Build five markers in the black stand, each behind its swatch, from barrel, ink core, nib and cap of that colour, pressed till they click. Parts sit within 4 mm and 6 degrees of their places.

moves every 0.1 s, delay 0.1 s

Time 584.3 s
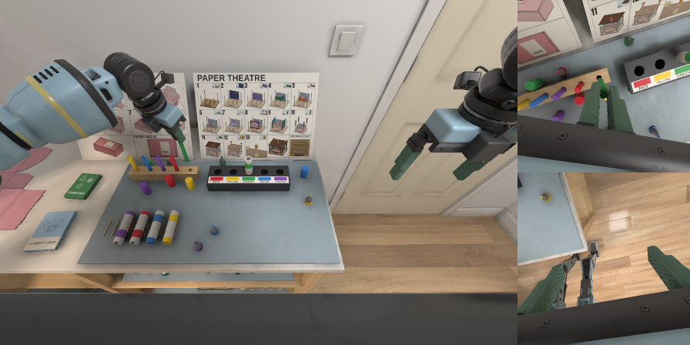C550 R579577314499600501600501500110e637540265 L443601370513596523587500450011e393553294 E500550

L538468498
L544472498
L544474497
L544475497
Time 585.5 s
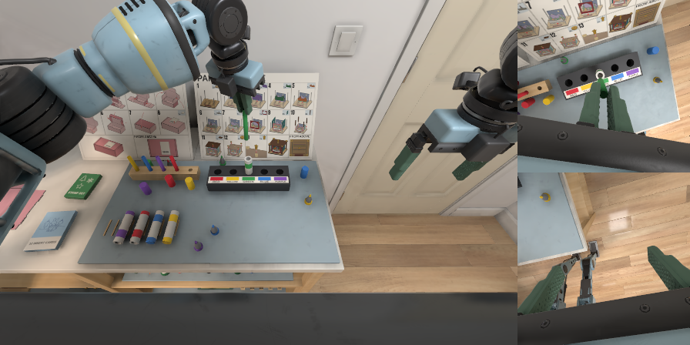C550 R579577315499600501600501500110e637541266 L492580367513597522587500450011e426542307 E500550

L499533500e496515499
L499520500
hold
hold
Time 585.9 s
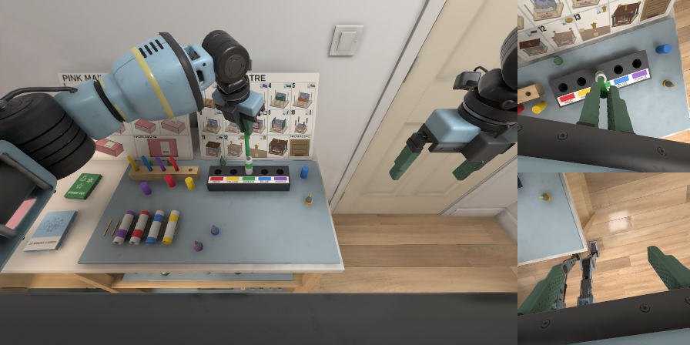C550 R579577314499600501600501500110e637541265 L492594367513597522587500450011e425549307 E500550

hold
L501502500
L501505499
L501508499
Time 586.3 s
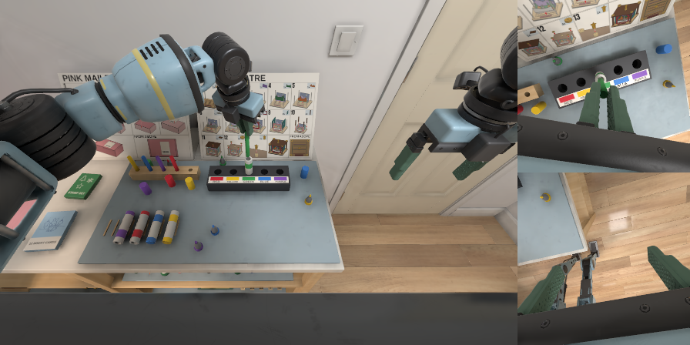C550 R579577315499600501600501500110e637541266 L492595367513597522587500450011e425549307 E500550

L500511500
L500519500
L500527500
L500534500
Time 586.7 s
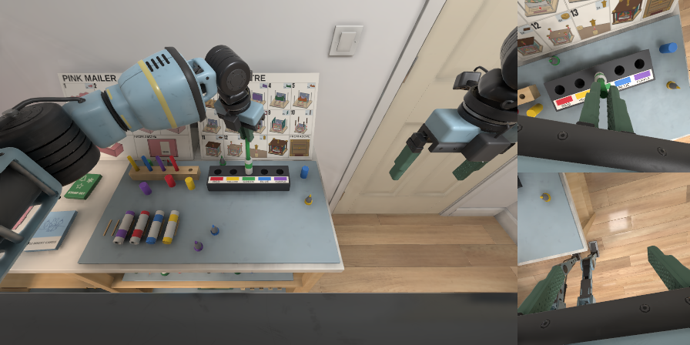C550 R579577315499600501600501500110e637541266 L492601367513597522587500450011e425552307 E500550

L500537500
L500533499
L500524500e501509499
L500515500
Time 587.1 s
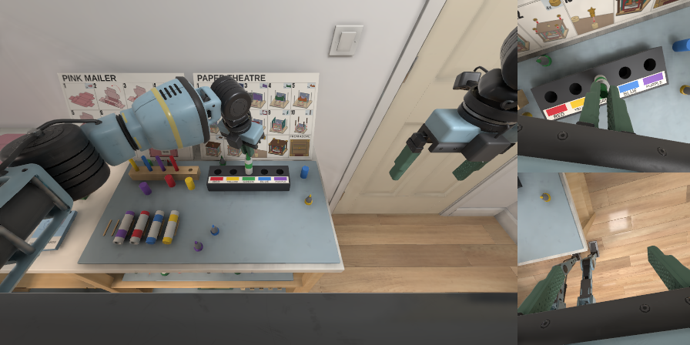C550 R579577314499600501600501500110e637541265 L492616367513597522587500450011e426560305 E500550

L500508500
hold
L500501500
hold
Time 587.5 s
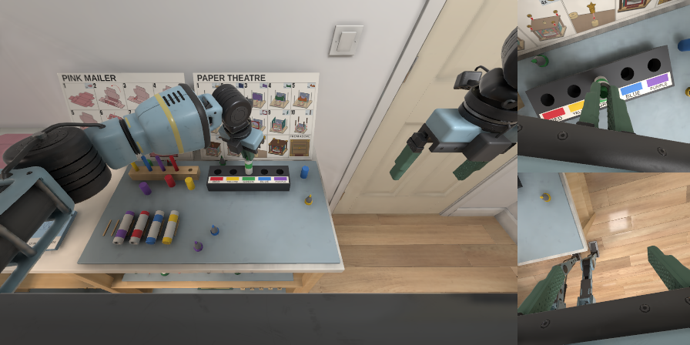C550 R579577314499600501600501500110e637540265 L492619367513597522587500450011e426561305 E500550

hold
L500500500500500500517
hold
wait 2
L499493501500498500500
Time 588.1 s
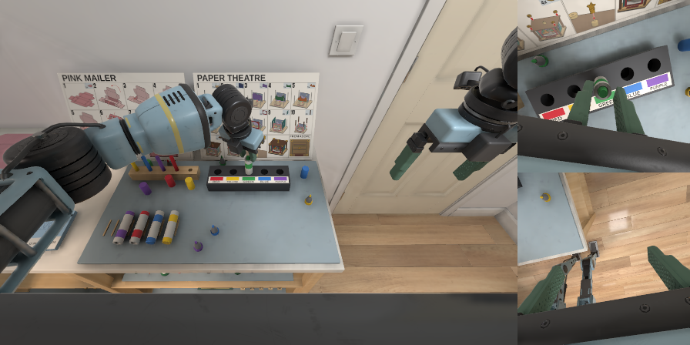C550 R579577314499600501600501500110e637540265 L492619367513597522587500450028e426561305 E500550

L497480502501495500500
L488477509501491500503
L475490518502487500500
L467507525502484500500
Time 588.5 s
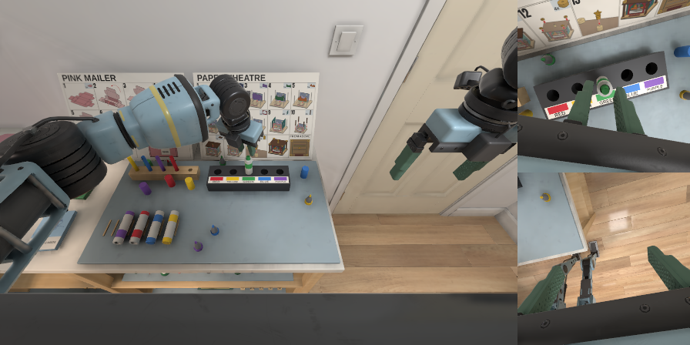C550 R579577314499600501600501500110e637540265 L490612368512596524590500456031e425558306 E500550

L466520526502482500500
L467527525503482499500
L470530522503483499500e499511497
L473530519503485499500e502511498
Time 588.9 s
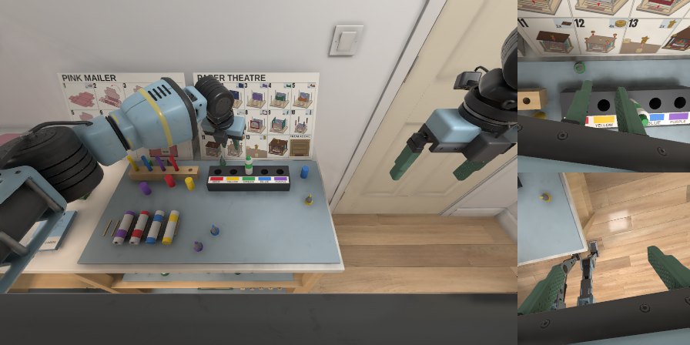C550 R579577314499600501600501500110e637540265 L476619379505595530598501480031e423561304 E500550

L480526515503487499500e504511498
L488520509503491500500
L496509503
hold
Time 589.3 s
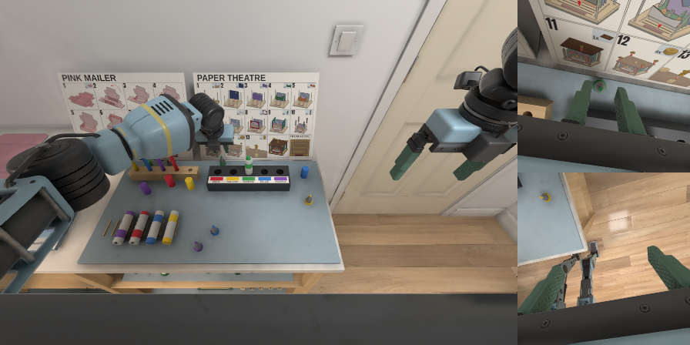C550 R579577314499600501600501500110e637540265 L467630385500594534600500499031e424566304 E500550

hold
L500500500
L500502500
L500509499
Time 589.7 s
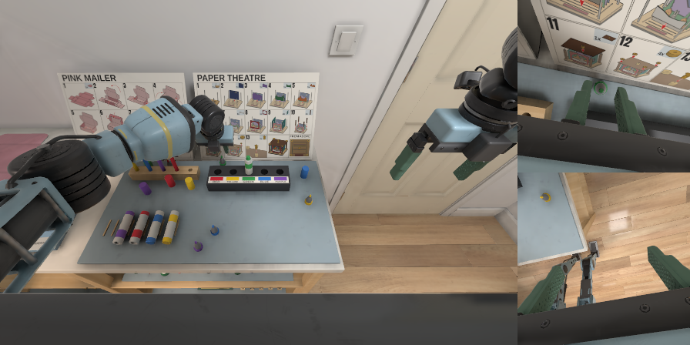C550 R579577314499600501600501500110e637540265 L467631385500594535600500500031e424566304 E500550

L500518498
L500523499
L500522500
L500517500
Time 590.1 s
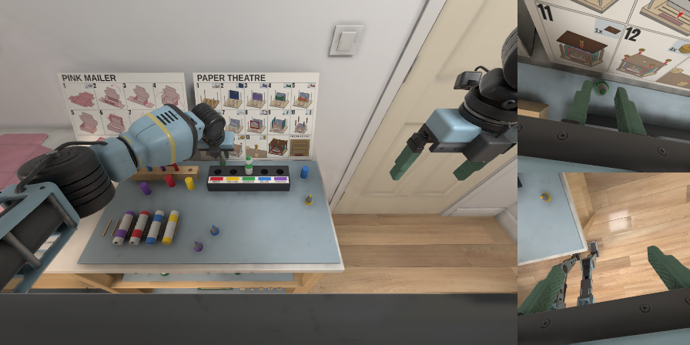C550 R579577314499600501600501500110e637540265 L467637385500594534600500500031e426569303 E500550

L500510500
L500504500
hold
hold
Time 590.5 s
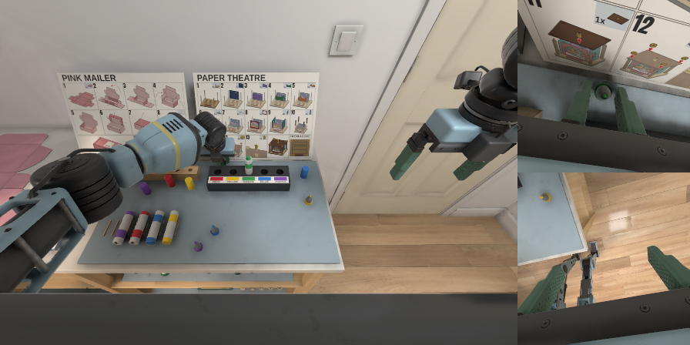C550 R579577314499600501600501500110e637540265 L467642385500594534600500500031e427572302 E500550

L500500500500500500469
L500500500
hold
hold
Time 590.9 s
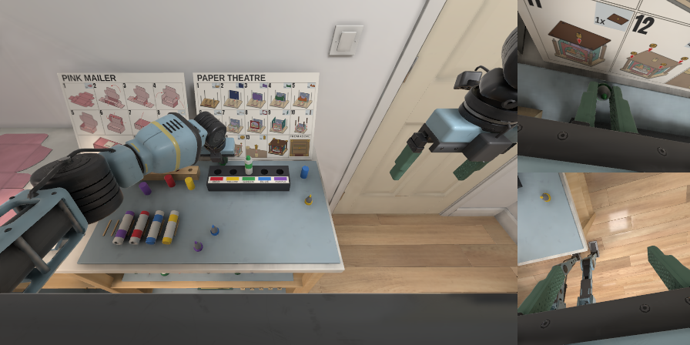C550 R579577314499600501600501500110e637540265 L467642385500594534600500500017e427572302 E500550

L500497500
L502484499
L504469497
L511458492e488478504
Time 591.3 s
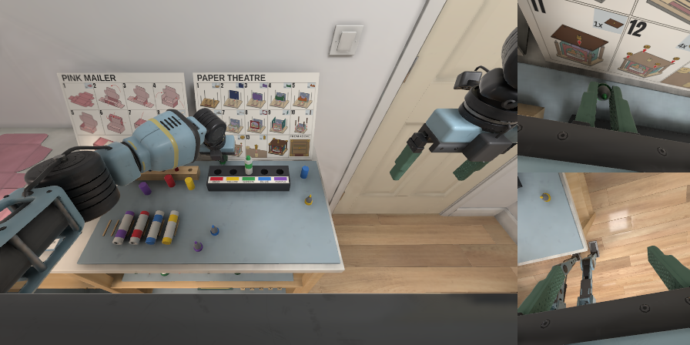C550 R579577314499600501600501500110e637540265 L467638384500594535600500500017e426571302 E500550

L518455486e490476505
L526456481
L530461478
L535465476
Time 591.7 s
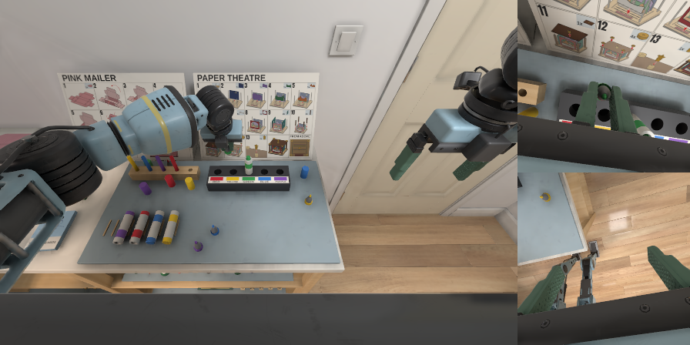C550 R579577314499600501600501500110e637540265 L476619378500594535600500500017e422562304 E500550

L536472475
L531487478
L523501483
L513506490
